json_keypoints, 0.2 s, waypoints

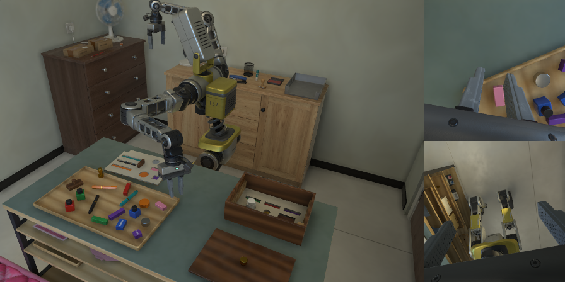R 390 -103 1246, 0 0 -100, 0 -100 0, 110. L -192 655 953, -14 13 -98, 56 83 3, 27. Base. Camera -704 1466 1747, 36 -78 -51, -90 -44 4
{"right": {"points": [389.9, -102.8, 1366.4, 389.9, -37.9, 1246.4, 389.9, -167.9, 1246.4]}, "left": {"points": [-174.9, 639.3, 1070.4, -178.4, 674.9, 953.5, -204.7, 635.8, 951.8]}, "base": [0.0, 0.0, 0.000]}

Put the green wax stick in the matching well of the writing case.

{"right": {"points": [389.9, -102.9, 1366.4, 389.9, -37.9, 1246.4, 389.9, -167.9, 1246.4]}, "left": {"points": [-147.0, 663.9, 1071.1, -152.0, 696.6, 953.8, -170.4, 657.6, 951.6]}, "base": [0.3, 0.0, 0.000]}
